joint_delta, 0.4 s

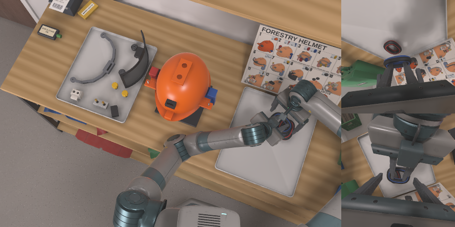R joints 89 35 -89 100 -87 92 -83, 605 -171 161, -6 1 -100, 55 84 -2, 111. L joints 42 -2 -53 110 17 -94 31, 602 -169 130, 55 -41 -72, 58 81 -2, 34. Torso joints 704. Base. Camera 47 28 1657, 28 15 -95, 32 -95 -6

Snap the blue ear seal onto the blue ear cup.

R522553465544477519772500 L452627593617648494477506 B500500500
